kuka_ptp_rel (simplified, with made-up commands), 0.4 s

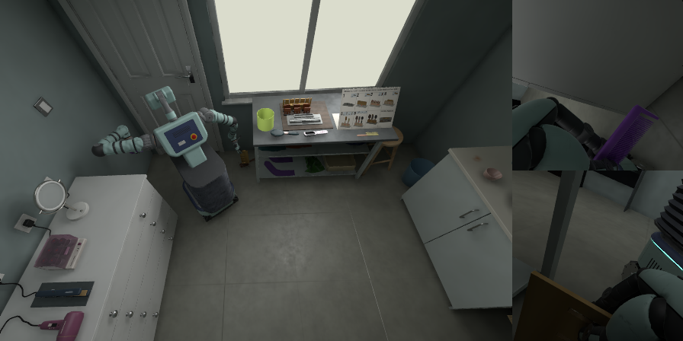R joints 22 54 -52 57 103 -78 -118, 142 -490 243, -27 -30 -91, -80 60 4, 0, tips 14 35 104, 19 46 106, 3 47 106. L joints 67 100 -50 125 148 -116 -124, 412 350 634, 6 -24 -97, 91 -38 15, 0, tips 12 -31 104, 18 -41 105, 3 -42 105. Torso joints 9. Base. Camera -1147 208 1996, 47 -32 -82, -61 -80 -4

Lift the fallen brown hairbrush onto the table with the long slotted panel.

R: PTP_REL {A1 0.24, A2 -0.65, A3 0.02, A4 -1.18, A5 -0.09, A6 0.11, A7 -0.64}
L: PTP_REL {A1 0.03, A2 -0.03, A3 0.00, A4 0.01, A5 0.03, A6 -0.04, A7 0.07}
